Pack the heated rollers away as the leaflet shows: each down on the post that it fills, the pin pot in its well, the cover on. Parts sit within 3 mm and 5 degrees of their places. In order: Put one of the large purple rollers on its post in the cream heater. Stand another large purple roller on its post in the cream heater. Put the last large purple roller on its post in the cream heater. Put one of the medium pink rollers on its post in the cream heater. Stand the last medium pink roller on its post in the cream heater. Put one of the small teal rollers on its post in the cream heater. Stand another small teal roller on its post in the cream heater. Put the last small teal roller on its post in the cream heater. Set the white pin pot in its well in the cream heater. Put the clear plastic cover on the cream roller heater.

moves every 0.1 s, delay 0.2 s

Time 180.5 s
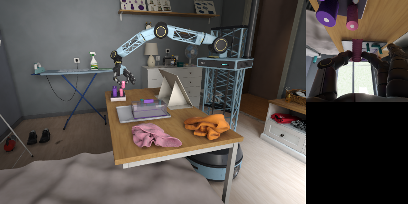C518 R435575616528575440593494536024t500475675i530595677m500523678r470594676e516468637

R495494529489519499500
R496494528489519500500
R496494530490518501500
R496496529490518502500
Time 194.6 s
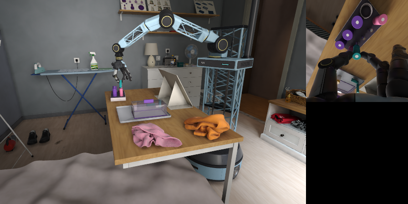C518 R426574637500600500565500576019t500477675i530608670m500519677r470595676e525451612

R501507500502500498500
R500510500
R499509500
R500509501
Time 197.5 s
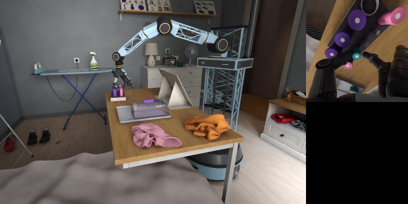C518 R426591636502600502565497576032t500471675i530616664m500527678r470610668e521462612

R501492500i500504496r500506494
R502482499499498499500
R504473496498495497500i500502498r500505496
R511468488496490495500r500505496
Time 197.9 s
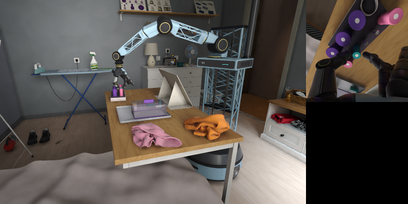C518 R426589636502600502565497576034t500470676i530623658m500527678r470620661e521461612

R521472479495485492500
R529482471494483490500r500503497
R533494466494483489500
R536506464495483488500
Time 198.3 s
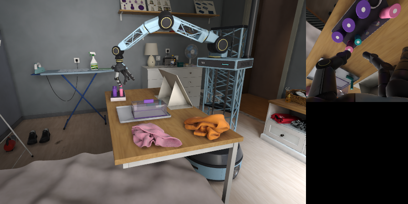C518 R430579632508600498555497584034t500470676i530625657m500527678r470623658e524453612

R537512461495482488500
R539517459496482488500
R540520459497483488500
R540521459498484488500
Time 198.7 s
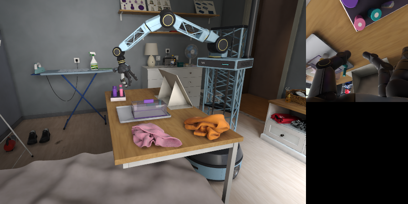C518 R445579619523597495533497594034t500470676i530625657m500527678r470625657e526451609

R539522459499484488500
R539524460499484488500
R539524459499485489500
R539523459500485489500
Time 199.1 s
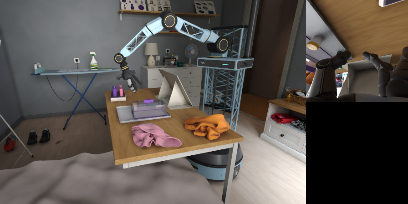C518 R463588601541591501506496600034t500470676i530625657m500527678r470625657e527454600

R539522459501485489500
R535519463501486490500
R531515468501489492500
R523509476501492494500
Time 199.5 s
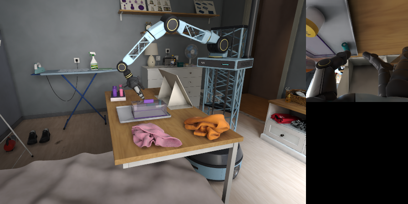C518 R479597585553584511485496599034t500470676i530625657m500527678r470625657e529461588

R516505483501494496500
R507502492
hold
hold
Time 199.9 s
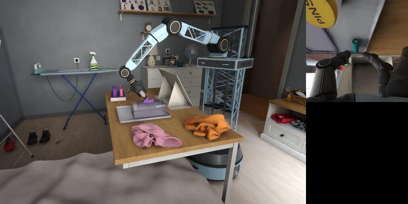C518 R488601577557580518475496597034t500470676i530625657m500527678r470625657e532466580

R500500500
hold
R501504500t500501499
R500512500500500499500t500505499i500498502m500495499r500498502
R500519499t500502500i500500501m500500501r500500501
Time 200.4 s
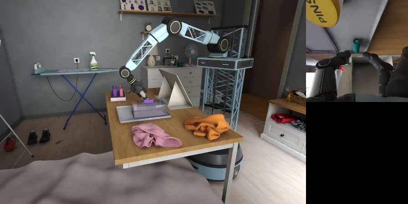C518 R488601576557580518474496596034t500470676i530625657m500527678r470625657e532466579

R500521499t500503499i500499501m500497499
R501516500t500499501i500500499m500501501
R501511501i500501499
R500507500i500504497r500501499
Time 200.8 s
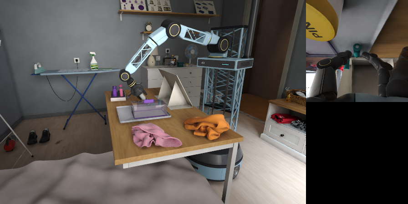C518 R488606576558579519474497596029t500473675i530625657m500525678r470625657e531472579

hold
Ri500502498r500502498
hold
Rt500499500
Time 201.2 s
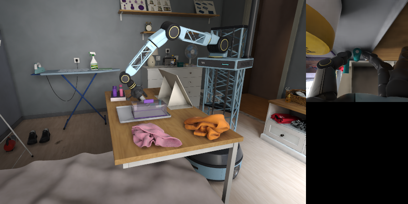C518 R489610576558579519474497596030t500472676i530624657m500526678r470623659e530474579

Rt500502500m500498500r500502498
Rt500506500m500494500
hold
Rt500506500m500494500
Rt500502500m500498500
Rt500505498i500498502m500492497r500501499
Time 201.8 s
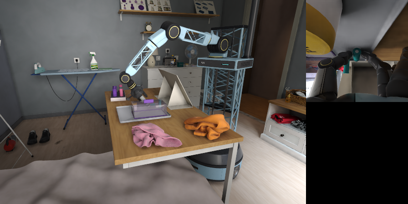C518 R489610576558580518474497596025t500475676i530625657m500523678r470622659e530474579

Rt500510496i500493506m500484494r500498502
Rt500514494i500493506m500479491r500494505
R500499500t500509497i500492506m500486495r500491507
R500493500t500505498i500492506m500491497r500491507
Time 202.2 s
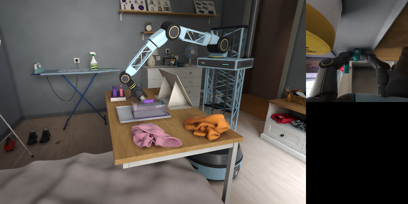C518 R489610576558580518474497596019t500477676i530623659m500520678r470621661e530474579

R499487501500499501500i500492506r500494504
R498482503498497505500i500492505r500497502
R497480505497494509500i500492505
R493477511496492513500t500506498i500492505m500490496r500497502
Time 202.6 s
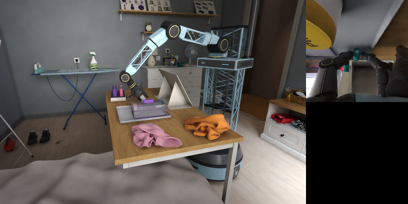C518 R488608576557580519473497596019t500477676i530613666m500520678r470610669e531472579

R488474516495490515500t500508498i500492505m500488496
R483472521494489516500t500509497i500493504m500486495
R482472524493489517500t500510497m500484494
R481473526493489517500t500512496m500482493
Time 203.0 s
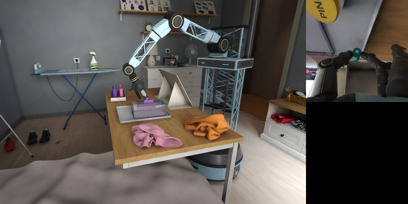C518 R485600580542589518464498593019t500477676i530603673m500520678r470607671e536455580

R479474528492490516500t500513495i500498501m500480492
R478475529491490515500
R477476530491490515500
R477476531490489515500i500499500
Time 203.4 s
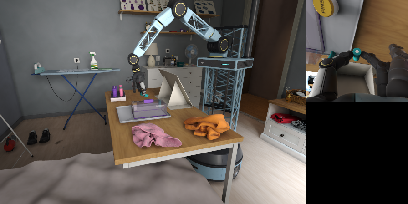C518 R477589590519597513451498587018t500478676i530599675m500520678r470606671e541436588

R476477531490489515500
R475479533489490515500i500499500e504475554
R475480532488490514500i500498501e503481554
R477482531488491512500e500486555
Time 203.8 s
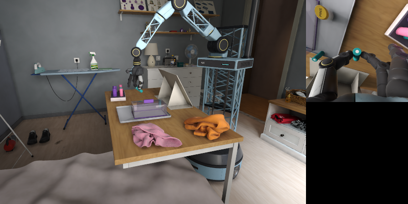C518 R467580601498600501438498579018t500478675i530597676m500520678r470606671e543423605

R477484530488491511500e499491557
R478487529488492511500e498496559
R479489528488492510500e497501559
R479490528488492509500e497505559
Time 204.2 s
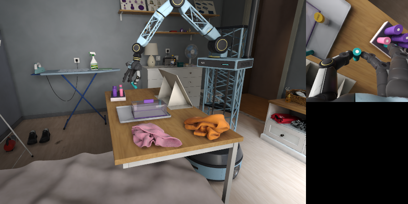C518 R456573613482597484429499570018t500478675i530595676m500520678r470606671e544417626

R477492529488491509500e495511559
R475493531486491510500e494516558
R473494533485491510500e492523558
R471498535484490510500e491532562
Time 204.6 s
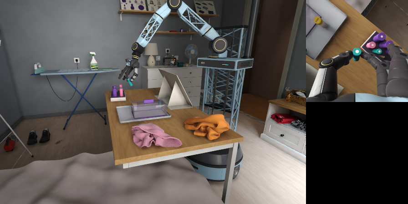C518 R447568624473591467421499561018t500478675i530595676m500520678r470606671e542418648

R469503536483490510500e489543565
R469508537482490510500e487552563
R473515534483491508500e486558556
R476520529485492507500e486561546
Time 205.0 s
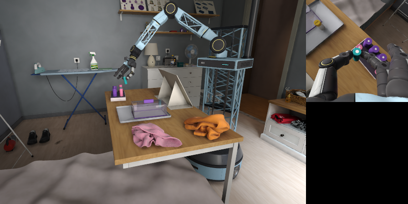C518 R438567635469580449414499551018t500478675i530595676m500520678r470606671e538429670

R482521521489494505500
R489518514492496503500
R495510506t500511496i500499500m500482492
R498505502498500501500t500507498m500488495r500499500
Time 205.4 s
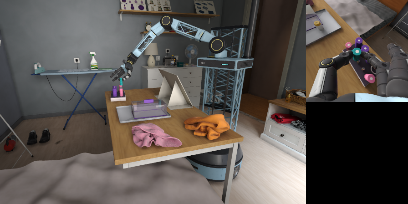C518 R426573648470564429408500540018t500478675i530595676m500520678r470606671e532451687

Rt500504499m500491497
Rr500498501
Rr500496502
R501501500r500495503
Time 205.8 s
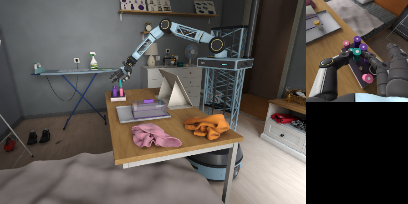C518 R424576649470561427408500538019t500478676i530594677m500520678r470605672e531457690

R501504499
R501507498501500501500
R501508498
R501508499
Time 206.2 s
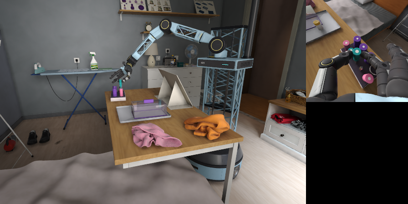C518 R425577649470561427408500538019t500477676i530594677m500520678r470601674e531457690

R501509500
R500511500
R500515500
R500519500
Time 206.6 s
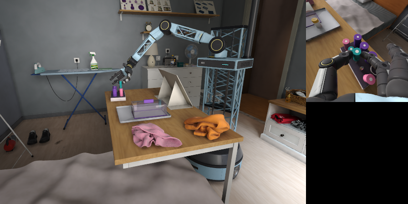C518 R425580649469561427408499538019t500477676i530594677m500520678r470600675e531459690

R500523500
R500521500
R501518500
R500512500
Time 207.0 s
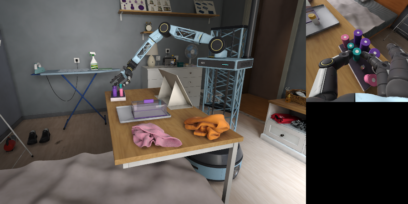C518 R425587649469561427408499538019t500477676i530594677m500520678r470600675e529465691

Rt500506498i500501500
Rt500507497m500488495
Rt500509497m500486495r500499500
R501502499t500510496m500484494
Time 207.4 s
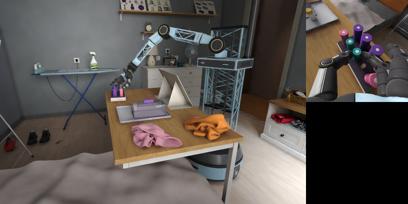C518 R425592649469561427408498538019t500477676i530594676m500520678r470601674e528469691

R501502499t500509497m500486495
Rt500504499m500494498
R501501499t500499500m500501500r500499501
hold
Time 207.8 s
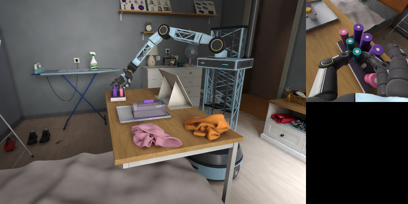C518 R425593649469562428408498538019t500478675i530595676m500520678r470601673e528469691

Rt500499500r500499501
Rt500499500m500501500r500499501
Rt500497500m500502500
Rt500495500m500504500r500498501
Rr500496502
Rt500498500
Rr500497502
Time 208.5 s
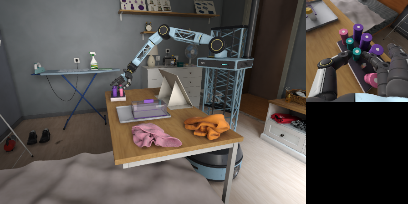C518 R425593649469562427407498538026t500474676i530595676m500523678r470604673e528469691

Rr500497502
hold
R501498498
R502495498r500496502
R503485497500500498500
R505474495503500498500
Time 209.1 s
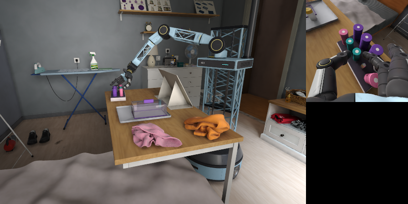C518 R424592649469562427407498538031t500472676i530595676m500526678r470602674e528469691

R513465487507499497500i500504498r500503499e510455489
R525464476511497495500i500516491r500514491e516446488
R534471467513496494500i500520488m500501500r500518488e516443479
R540481461514496494500i500519487r500515489e512445465
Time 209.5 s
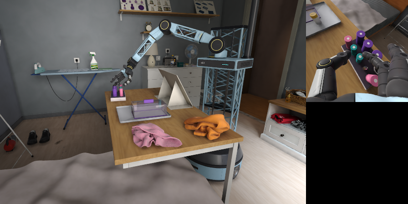C518 R428582646472567431407499537031t500472676i530597675m500526678r470602674e530458689

R543491457514496494500i500515489r500513490e509450455
R544497458514496494500i500510492r500508493
R544501459513496494500i500506495r500506495
R544504458513497495500
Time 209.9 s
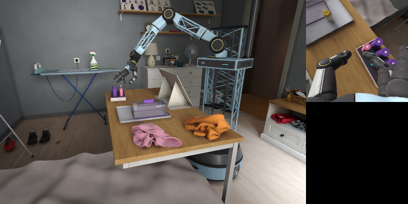C518 R445576631480580444406499533032t500472676i530620661m500526678r470621661e536437678

R544506457513497495500
R544507458513496495500i500501499
R543509458512496495500
R544510458512497496500
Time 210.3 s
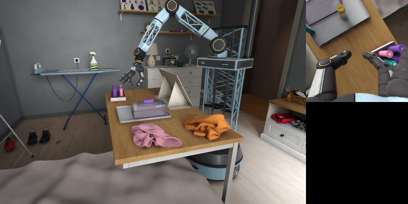C518 R463578616487589457404500529032t500472676i530624657m500526678r470625657e539424659

R544511458512497496500e508487446
R544511458513497496500e509490450
R543512459512497496500e509493450
R543512458512497497500e510495446
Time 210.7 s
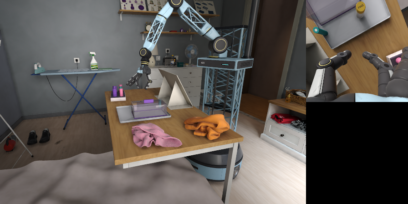C518 R481582600492596472403500525032t500472676i530625657m500527678r470625657e543417638

R543511458512497497500e512497443
R542511460512497497500e514499442
R539509463510497497500e515500445
R535508467509498498500e516501449
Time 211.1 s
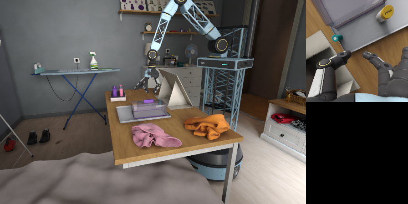C518 R496586587496599485402500522032t500472676i530625657m500527678r470625657e547415619

R528505474507498498500e515501458
R520503482506499498500e513501468
R511500490
R504500495
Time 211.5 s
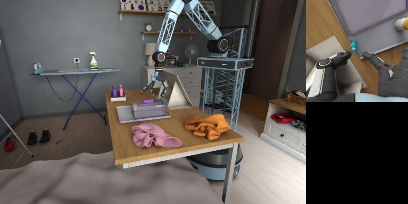C518 R511589573500600498402500519032t500472676i530625657m500527678r470625657e553415600

hold
hold
hold
R500509501t500498500m500502500
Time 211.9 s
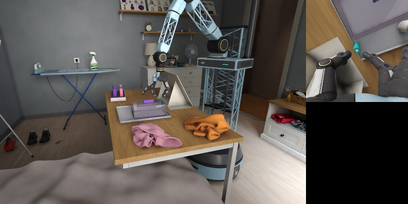C518 R513589572500600500402500519032t500472676i530625657m500527678r470625657e555415595

R500518502501499500500
R500523502m500501500
R500520501
R500515501
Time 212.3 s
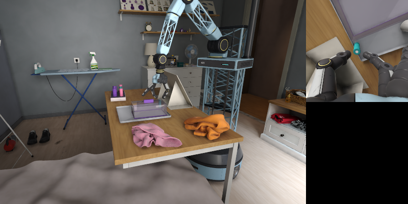C518 R513594572501600501402500518034t500470676i530625657m500528678r470625657e554417594

R500510501
R500505500
hold
R500500500
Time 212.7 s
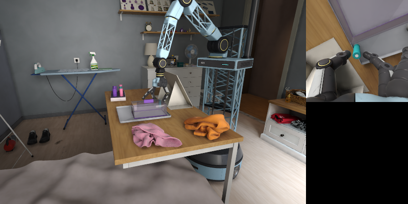C518 R513599572501600501402500518035t500470676i530625657m500528678r470625657e550422592

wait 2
Rt500504500m500496500
Rt500507500m500493500
Rt500510500m500490500
Rt500502499m500497499
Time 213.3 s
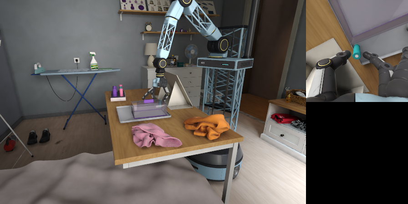C518 R513600572500600501402500518034t500470676i530625657m500527678r470625657e550422591

Rt500506498i500497503m500491497r500498502
Rt500510496i500494505m500484493r500494505
Rt500513495i500493506m500480492r500491508
Ri500492506r500492507
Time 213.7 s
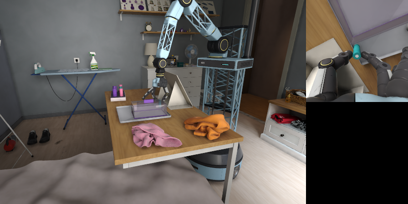C518 R513600572500600501402500518022t500476676i530624657m500521678r470624657e550422591

R500496500i500492506r500492506
R500490500t500512496i500492506r500492506
R497482504i500492505
R490476510i500492505r500498501
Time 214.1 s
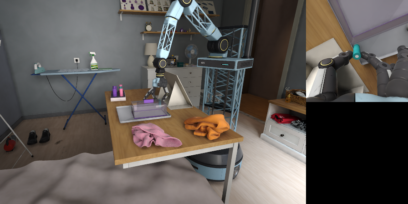C518 R513600572500600501402500518019t500477675i530616664m500520677r470616664e550422592

R480472520i500492505
R470471528i500492505
R465471534i500492504r500497502
R463473536i500494503r500495503
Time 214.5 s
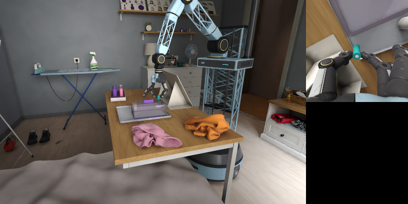C518 R509591576500600501402500518019t500477675i530605671m500520677r470607670e553416597

R462476536i500495502
R462478537
R461479537
R461480538i500498501r500498501
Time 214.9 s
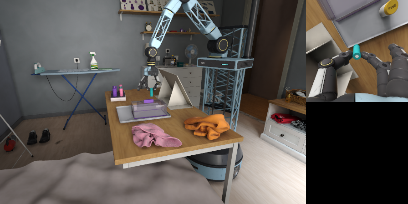C518 R495580589500600500402500518019t500477675i530597675m500520677r470604673e552412610

R460481538
R460483538e490505528
R460484538e489507527
R460486539
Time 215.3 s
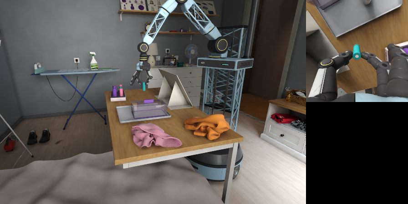C518 R479572604501600500402500518019t500477675i530595676m500520677r470602674e549412620

R460488539r500498501
R459490539
R459492539
R459494540
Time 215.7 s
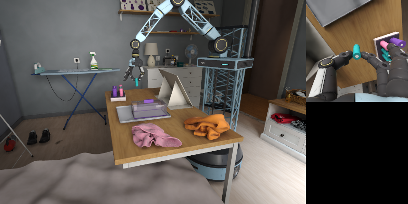C518 R462566619501600500402501518019t500477675i530594676m500520677r470601674e544416630

R459497540
R458500540
R459505539
R459510539
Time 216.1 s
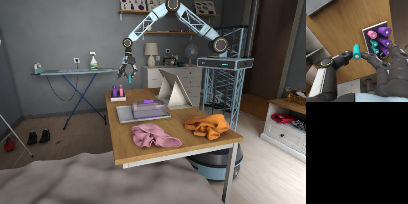C518 R447563633501600500402501518019t500477675i530594677m500520677r470600675e537424638

R463516535
R469520530
R477520522
R485516515
